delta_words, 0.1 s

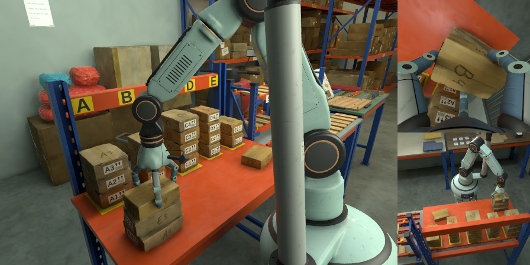R -130 405 575, 0 100 0, -73 0 -68, 100, tips 0 -58 147, 50 28 147, -50 29 146. Base. Camera 545, -1 37 93, 100 2 0

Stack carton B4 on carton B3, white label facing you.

R left 2 up 10 away 5 cw 2 close 15t500508500i488494500m512494500 B500500500
